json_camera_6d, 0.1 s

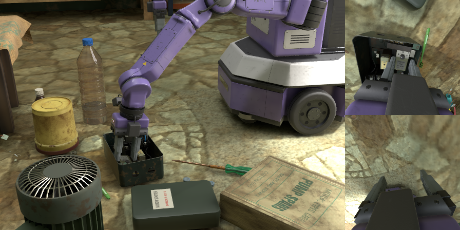R -51 -333 1637, 1 91 42, -12 -41 90, 94. L -134 115 1179, -16 93 34, -91 0 -41, 38. Camera 661, -1 -91 -42
{"right": {"position": [-0.051, -0.333, 1.637], "rotation": [-0.993, 0.062, -0.105, -0.122, -0.412, 0.903], "gripper": 0.094}, "left": {"position": [-0.134, 0.115, 1.179], "rotation": [0.374, 0.375, -0.848, -0.914, -0.005, -0.405], "gripper": 0.038}}

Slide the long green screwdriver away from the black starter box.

{"right": {"position": [-0.051, -0.333, 1.637], "rotation": [-0.992, 0.063, -0.105, -0.122, -0.412, 0.903], "gripper": 0.094}, "left": {"position": [-0.133, 0.111, 1.177], "rotation": [0.374, 0.375, -0.848, -0.914, -0.004, -0.405], "gripper": 0.038}}
